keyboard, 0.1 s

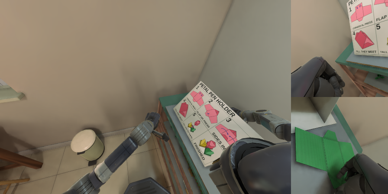R 608 646 429, 22 96 14, -45 -3 89, 14, tips 13 24 124, 15 64 125, 6 43 74, -10 40 66, -22 39 60. L 73 560 340, 21 94 27, -34 33 -88, 0, tips 21 -44 80, 17 -48 125, 6 -43 75, -10 -40 66, -22 -39 59. Base. Camera 674, 0 70 72, 100 0 0

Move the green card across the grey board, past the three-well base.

R> r1 k3 l1 x1 index 0 -1 0
